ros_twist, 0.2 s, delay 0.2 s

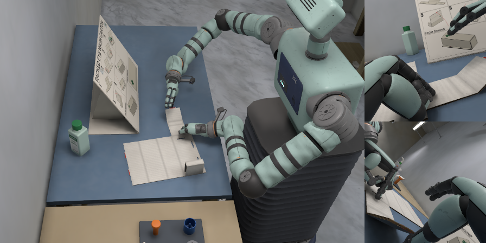R 466 -197 56, 26 66 -70, 26 65 71, 81, tips 13 -10 103, 18 89 104, 4 89 106. L 432 -99 13, 40 -55 -74, -91 -19 -36, 0, tips 18 -37 68, 14 -41 105, 5 -37 63. Base. Camera 729 948 1147, -19 -68 -71, -98 20 7

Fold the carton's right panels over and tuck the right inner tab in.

right_twist: {linear: {x: -0.004, y: 0.091, z: -0.001}, angular: {x: 0.01, y: 0.00, z: 0.02}}
right_gripper: {position: 0.081}
right_thumb: {thumb_x: 0.000, thumb_y: 0.000, thumb_z: 0.000}
right_index: {index_x: 0.000, index_y: 0.000, index_z: 0.000}
right_middle: {middle_x: 0.000, middle_y: 0.000, middle_z: 0.000}
left_twist: {linear: {x: -0.002, y: -0.001, z: -0.006}, angular: {x: 0.00, y: 0.00, z: 0.00}}
left_gripper: {position: 0.000}
left_thumb: {thumb_x: 0.000, thumb_y: 0.000, thumb_z: 0.000}
left_index: {index_x: 0.000, index_y: 0.000, index_z: 0.000}
left_middle: {middle_x: 0.000, middle_y: 0.000, middle_z: 0.000}
cmd_vel: {linear: {x: 0.000, y: 0.000}, angular: {z: 0.00}}
